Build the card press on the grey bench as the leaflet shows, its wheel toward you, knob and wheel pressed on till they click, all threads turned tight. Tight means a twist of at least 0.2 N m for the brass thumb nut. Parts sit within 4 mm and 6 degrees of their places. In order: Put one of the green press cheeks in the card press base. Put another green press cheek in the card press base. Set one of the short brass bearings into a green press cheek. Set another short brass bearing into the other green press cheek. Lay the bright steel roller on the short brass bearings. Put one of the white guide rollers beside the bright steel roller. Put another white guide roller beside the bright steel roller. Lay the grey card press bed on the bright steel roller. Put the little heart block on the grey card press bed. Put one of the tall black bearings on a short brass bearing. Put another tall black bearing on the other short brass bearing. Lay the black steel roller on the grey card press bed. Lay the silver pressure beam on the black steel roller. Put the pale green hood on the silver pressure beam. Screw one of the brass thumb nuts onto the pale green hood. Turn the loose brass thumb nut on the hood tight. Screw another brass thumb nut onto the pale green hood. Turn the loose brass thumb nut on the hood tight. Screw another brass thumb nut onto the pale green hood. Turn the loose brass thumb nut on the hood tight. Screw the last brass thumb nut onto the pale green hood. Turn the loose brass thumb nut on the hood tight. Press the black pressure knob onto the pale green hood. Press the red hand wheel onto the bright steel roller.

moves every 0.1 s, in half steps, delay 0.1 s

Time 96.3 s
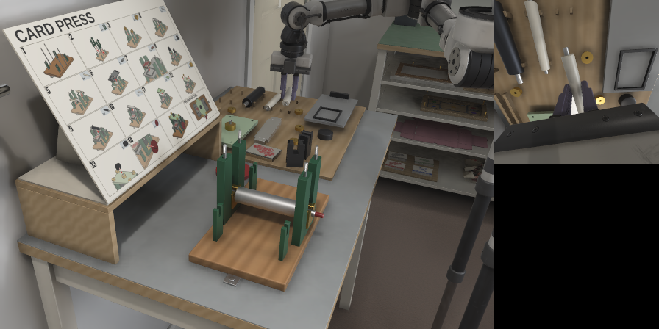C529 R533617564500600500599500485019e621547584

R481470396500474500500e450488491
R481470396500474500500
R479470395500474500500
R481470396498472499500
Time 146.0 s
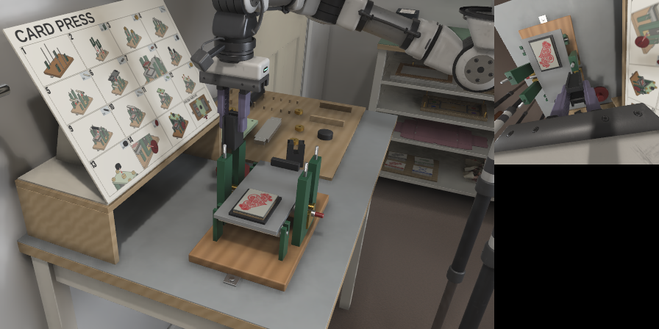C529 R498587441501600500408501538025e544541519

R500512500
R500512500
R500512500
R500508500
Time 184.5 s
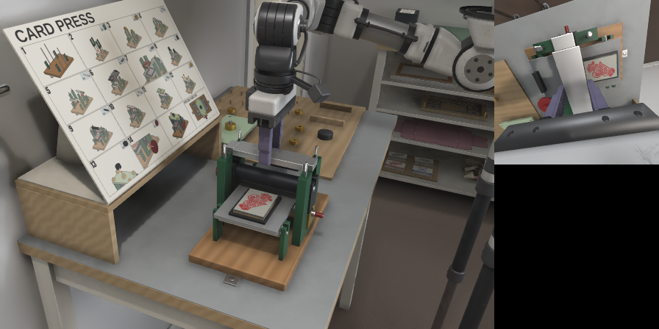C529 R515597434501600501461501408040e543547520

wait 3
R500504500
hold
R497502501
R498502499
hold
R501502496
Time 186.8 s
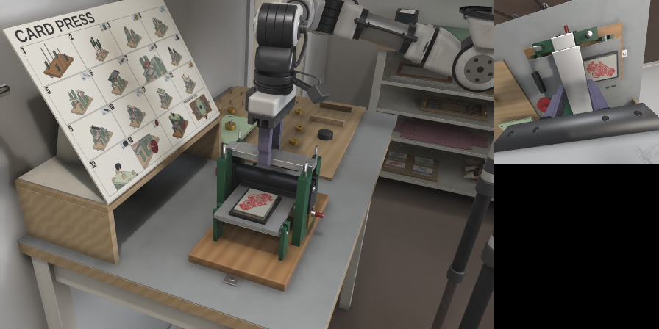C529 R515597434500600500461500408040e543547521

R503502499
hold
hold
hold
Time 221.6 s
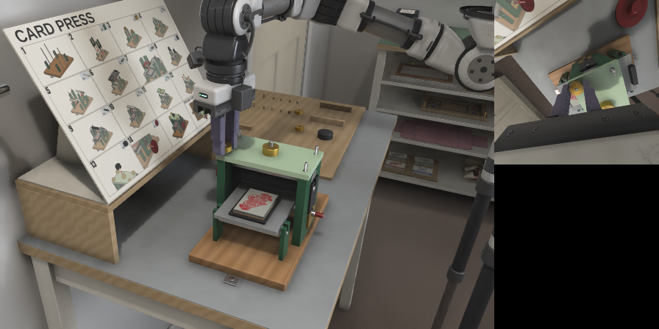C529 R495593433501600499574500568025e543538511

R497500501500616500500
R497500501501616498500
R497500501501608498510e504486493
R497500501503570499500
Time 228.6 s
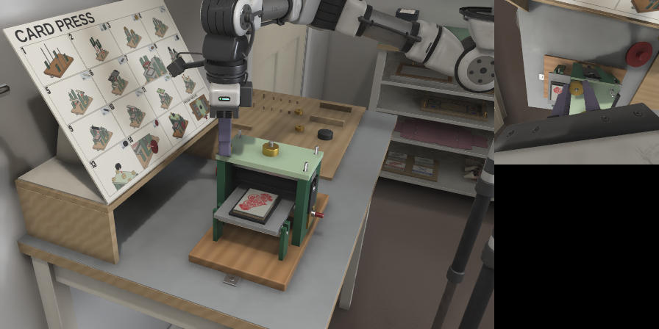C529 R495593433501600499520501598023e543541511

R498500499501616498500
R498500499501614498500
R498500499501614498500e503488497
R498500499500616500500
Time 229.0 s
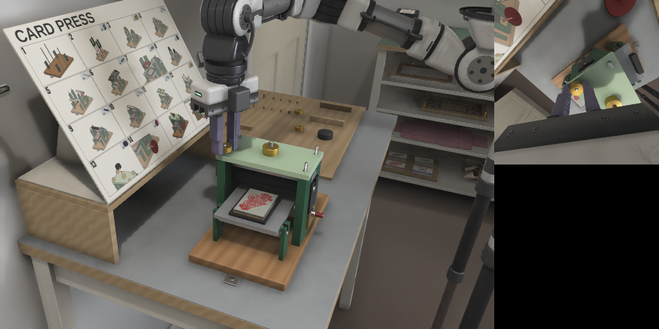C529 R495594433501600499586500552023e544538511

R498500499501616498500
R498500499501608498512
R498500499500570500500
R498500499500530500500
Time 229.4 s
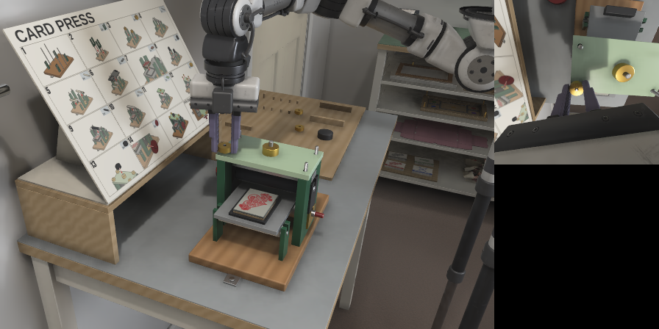C529 R495594433501600499597499476023e545534510

hold
hold
hold
hold
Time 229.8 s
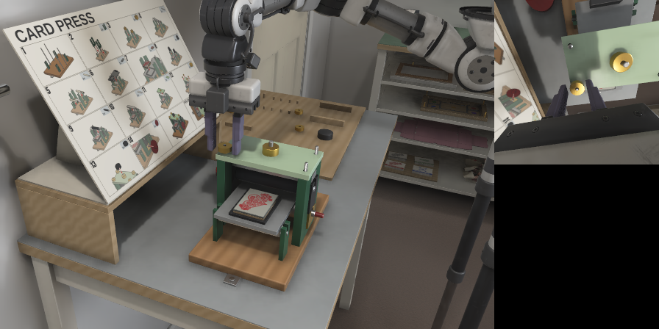C529 R494594433501600499595499470035e545534510

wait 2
R500500500500454500500
R500500500500406500500
R499500502500386500500
R500500500500384500500
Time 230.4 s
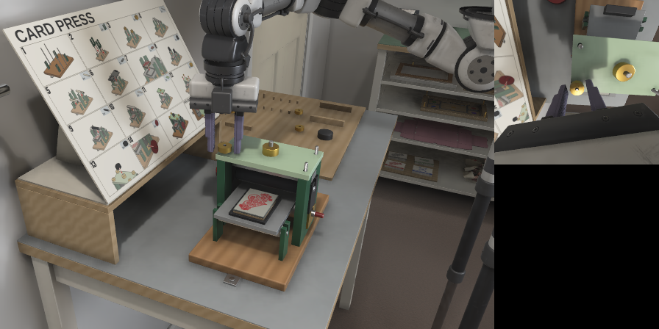C529 R494594433501600499599499512035e544537510

R500500500499384502500
R500500500499384502500
R500500500499384502500
R500500500500384500500
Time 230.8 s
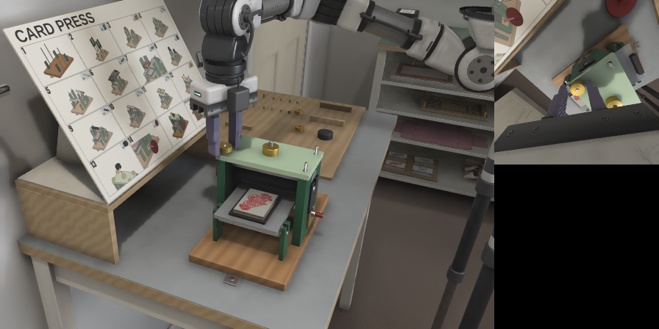C529 R494594433501600499557500582035e543540511

R500500500500384500500
R500500500500384500500
R500500500499384502500
R500500500499386502500
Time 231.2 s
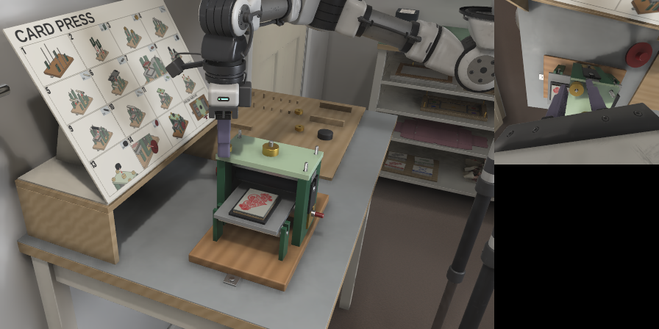C529 R494593433501600500477501597035e542544511

R500502500500386500500
R500500500500384500500
R500500500500384500500
R500500500499384502500
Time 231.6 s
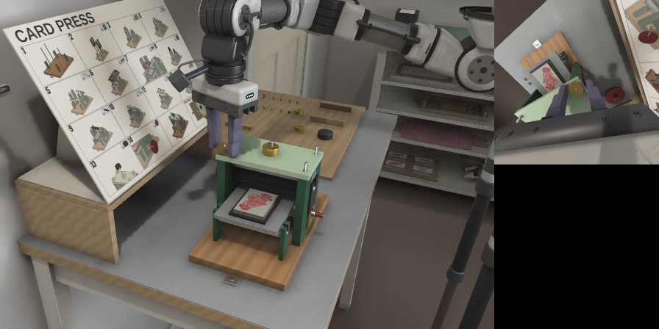C529 R494594433501600500413501548035e541546511

R500500500499384502500
R500500500500384500500
R500500500500384500500
R500500500500384500500
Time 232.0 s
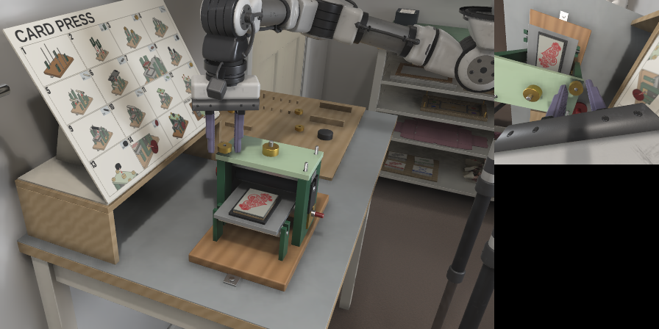C529 R494594433501600500405500467035e541548511

R500500500500384500500
R500500500500386500500
R500500500500386500500
R500500500500384500500
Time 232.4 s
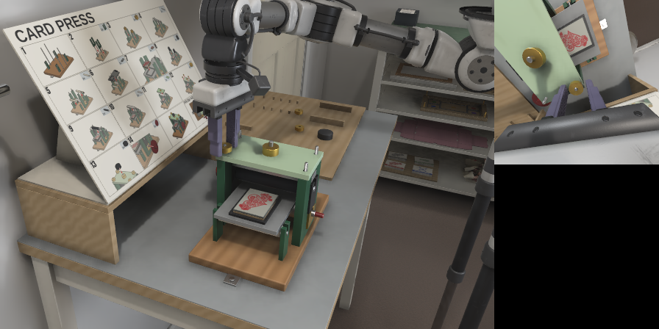C529 R494594433501600500460500408035e540550511

R500500500500384500500
R500500500500384500500
R500500500500384500500
R500500500499392502500
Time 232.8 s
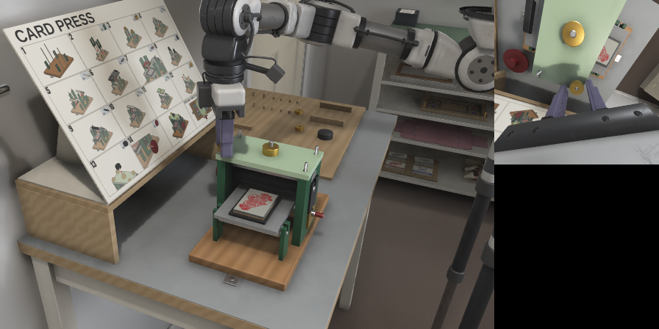C529 R494593433501600500542499409035e540551511

R500500500499430502500
hold
R500500500
R500500500501500498477
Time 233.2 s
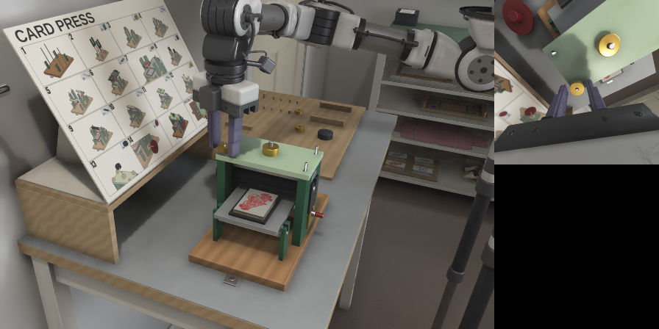C529 R494594433500600500575500434035e540552511

hold
hold
hold
hold
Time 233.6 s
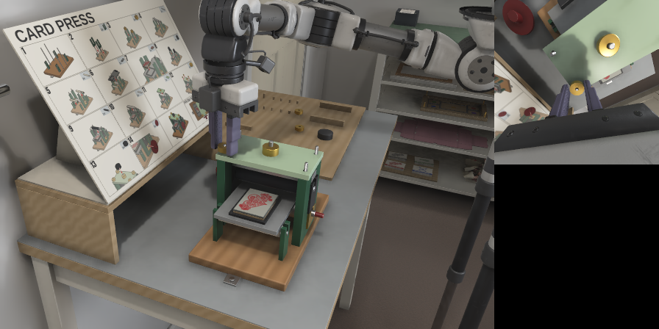C529 R495594433501600500575499434025e540552510

hold
R499500502499508502500
R499500502499548502500e499502502
R499500502500590500500
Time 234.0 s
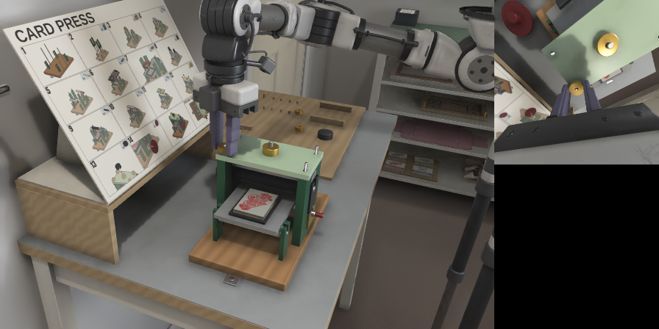C529 R494594433501600499566499425025e540552511

R499500502501610498500
R500500500501614498500
R500500500501616498500
R500500500500616500500
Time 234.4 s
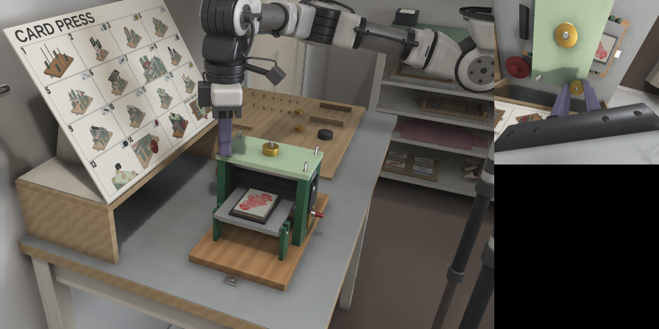C529 R494594433501600499490499400025e540551511

R500500500500616500500e500496500
R500500500500616500500
R500500500501616498500
R498500499501616498500
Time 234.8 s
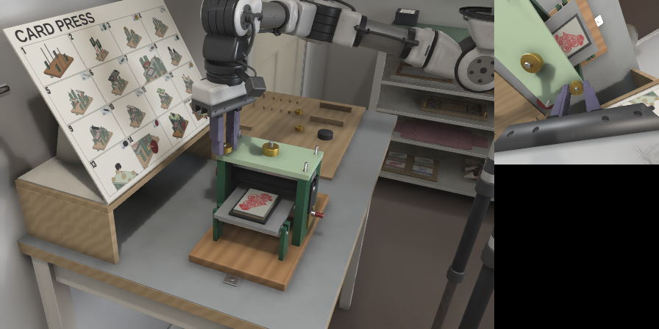C529 R494594434500600499420500441025e541549511

R498500499501616498500
R498500499500614500500
R498500499500614500500
R498500499500616500500
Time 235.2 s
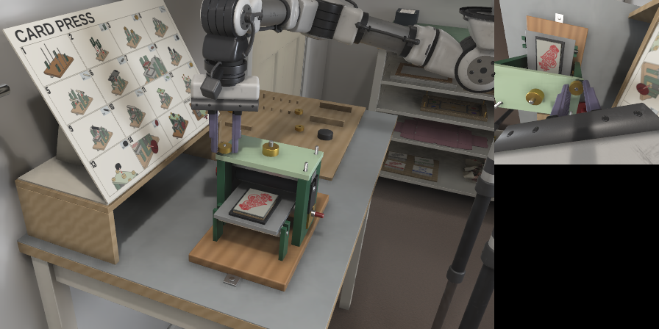C529 R495594434501600499402501519025e541547511

R498500499501616498500
R498500499501616498500e501496498
R498500499500616500500
R498500499500616500500
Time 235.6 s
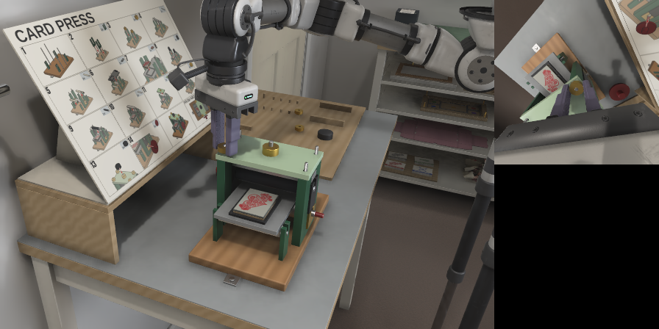C529 R495594433501600500448501586025e541545511

R496500499500616500500
R496500499500616500500
R496500499500616500500
R498500499500616500500
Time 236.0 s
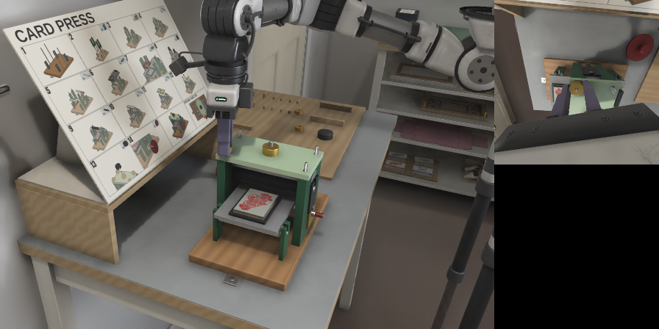C529 R495594433501600499529500596025e542542511

R497500501500616500500
R497500501501616498500
R497500501501616498500
R497500501503616499500
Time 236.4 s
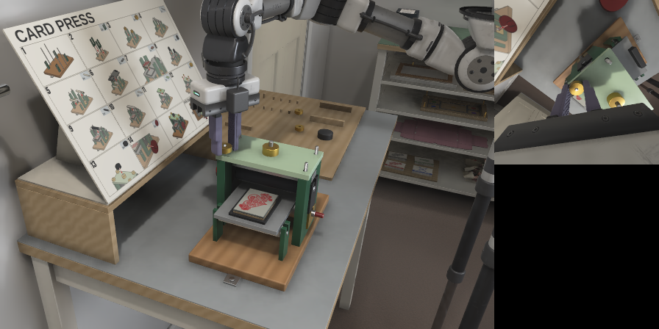C529 R495594433501600499591500543025e543538511

R497500501503616499500
R497500501501608498510
R497500501500570500500
R497500501500530500500
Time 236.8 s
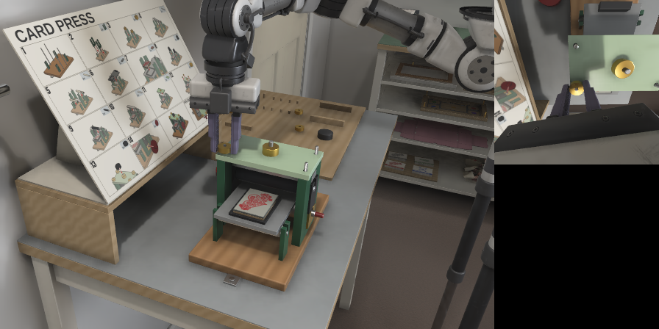C529 R495594433501600499596499473025e545534510

hold
hold
hold
hold
hold
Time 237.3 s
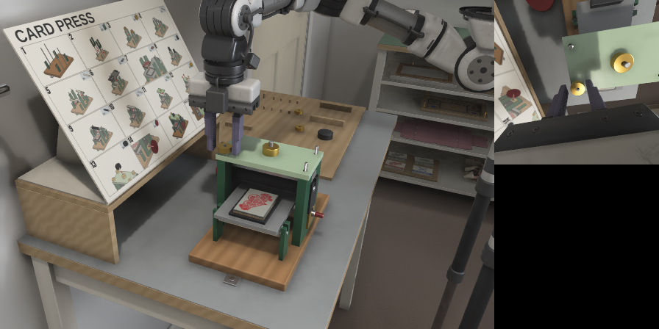C529 R494594433501600499595499470035e545534510

hold
R502500501500454500500
R502500501500406500500
R500500500500386500500
R498500499499384502500
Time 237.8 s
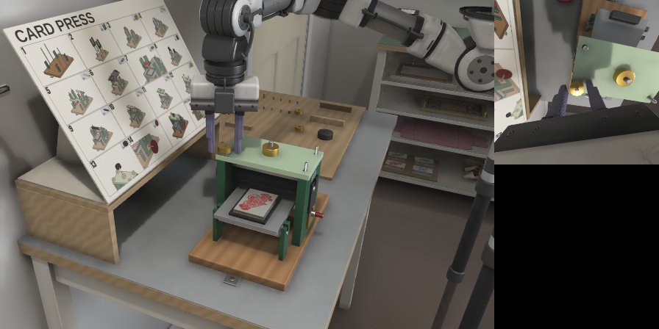C529 R494594434501600499597499522035e544537511

R501500498499384502500
R500500500499384502500
R500500500500384500500
R500502500502384501500
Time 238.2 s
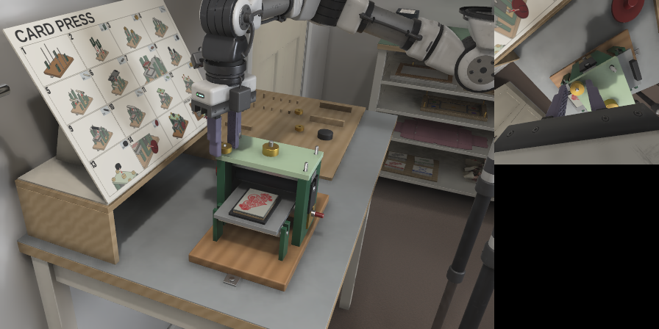C529 R494594434501600499548500588035e543541511

R500500500499384502500
R500500500499384502500
R499500502500386500500
R501500498500384500500
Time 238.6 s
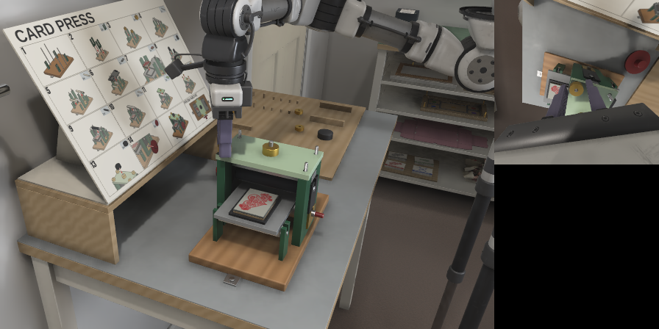C529 R494594434501600500467501595035e542544511

R501500498500384500500
R500500500499384502500
R500500500499384502500
R499500502500384500500
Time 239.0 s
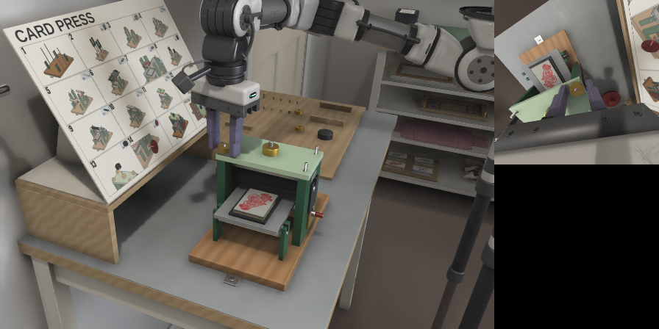C529 R494594433500600500408500539035e541546511

R500500500500386500500
R500500500500386500500
R500500500500384500500
R500500500500384500500
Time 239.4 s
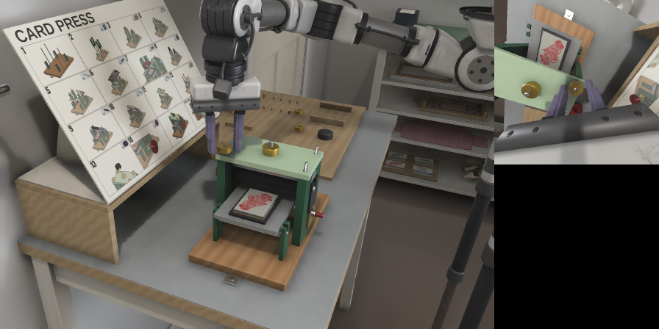C529 R494594433501600500409500458035e541548511

R500500500500384500500
R500500500500384500500
R500500500500384500500
R500500500499384502500
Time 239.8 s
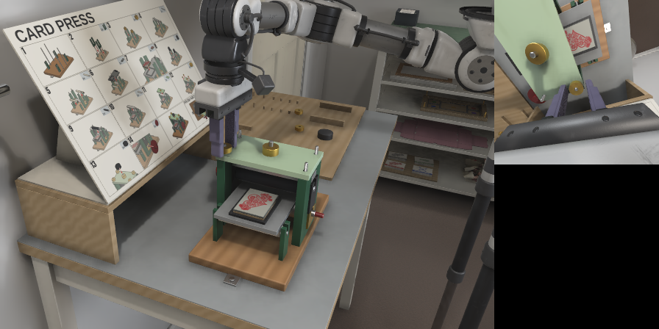C529 R494594433501600500471500404035e540550511

R500500500499384502500
R500500500500384500500e498514499
R500502500500384500500
R500502500500392500500
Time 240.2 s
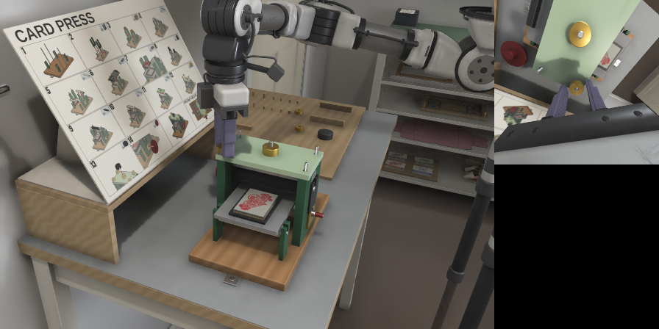C529 R494594433501600499552499414035e540553511

R500500500500432500500
R500500500500474500500
R500500500
R500500500500500500477
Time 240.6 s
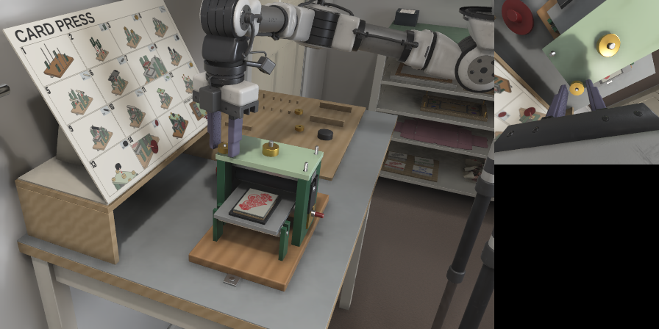C529 R494594433501600499575499434035e540553511

hold
hold
hold
hold
hold
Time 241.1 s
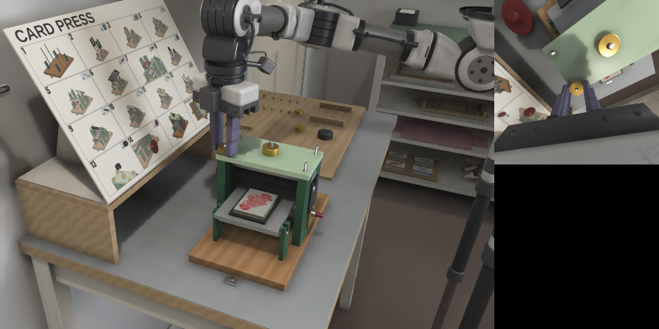C529 R494594433501600499575499434024e540553511

R499500502500508500500
R499500502500544500500
R499500502500584500500
R500500500501606498500
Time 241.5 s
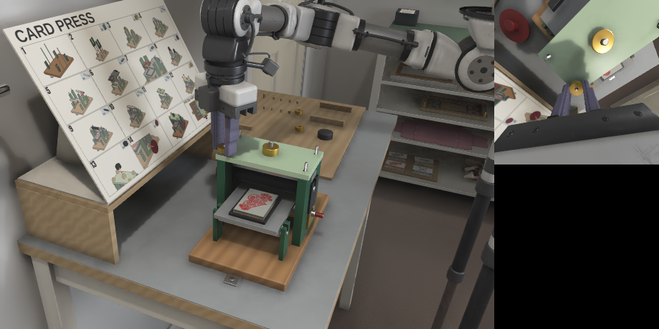C529 R494594433500600499552499415023e540552511

R500500500501610498500
R500500500501612498500
R500500500500612500500e500498500
R500500500500610500500
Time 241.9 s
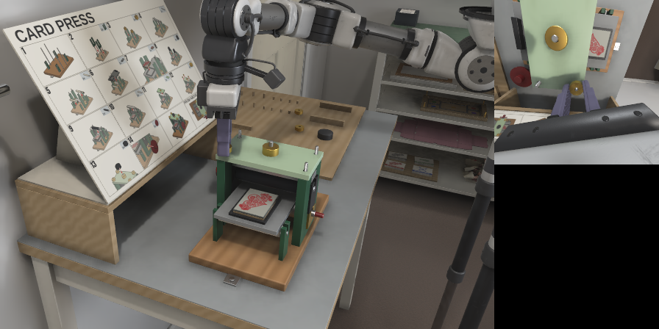C529 R494594433501600499474500403023e540551511

R500500500501610498500
R500500500501612498500
R500500500500612500500
R498500499500610500500
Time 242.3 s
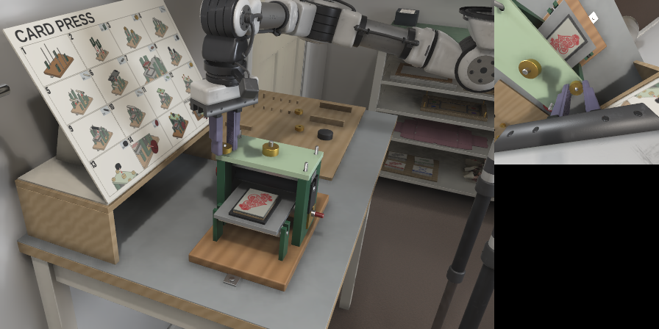C529 R495594434501600499413500451023e541549511

R498500499501612498500
R498500499501614498500
R498500499500614500500
R498500499500614500500
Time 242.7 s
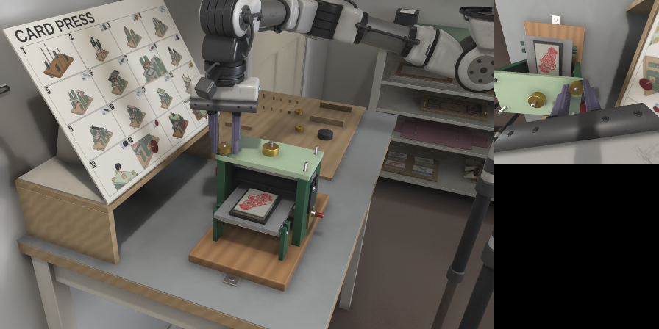C529 R495594433501600499404501527026e541547511

R498500499500614500500e502492501
R498500499502614501500
R498500499502604501500
R500500500500568500500
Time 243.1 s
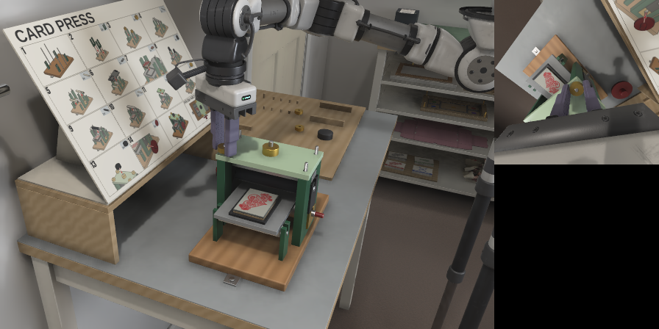C529 R494594433501600500451501587026e541545511

R499500502500528500500
hold
R500500500
R500500500500508500500
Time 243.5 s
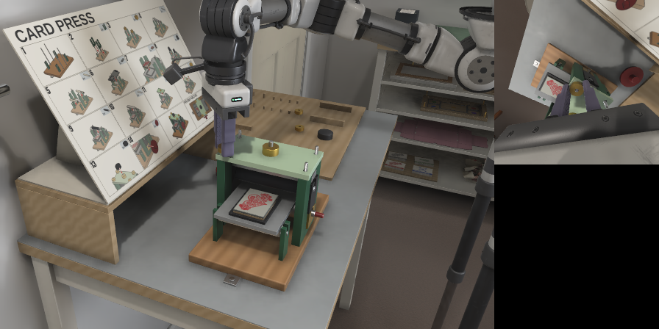C529 R494594433501600500462501592025e542545511

R500500500500546500500
R500500500500578500500
R500500500500562500500
hold
